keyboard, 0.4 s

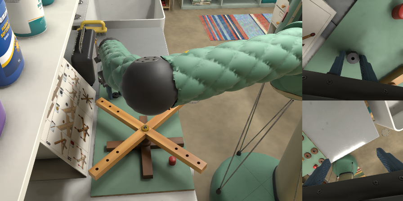R -4 499 1392, 0 100 0, 24 0 97, 110. L -140 745 893, 0 100 0, 82 0 57, 36. Camera 769, 0 66 75, 100 -1 0

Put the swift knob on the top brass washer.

L> r3 x36
